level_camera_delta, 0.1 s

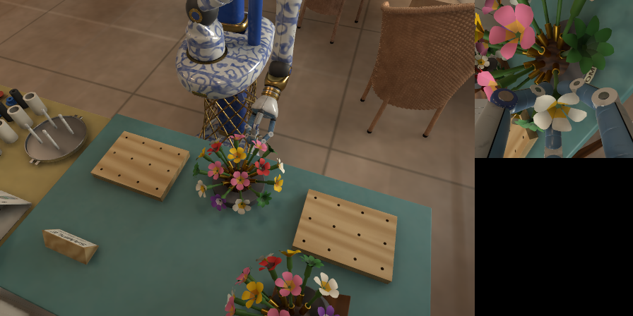R 43 755 623, -36 53 -77, 24 85 47, 8, tips 0 -10 146, 12 6 146, -12 6 146. Base. Camera 867, -1 81 59, 100 1 0

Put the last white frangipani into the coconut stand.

R495506491500500500492t500500500i489498495m512498495 B500500500
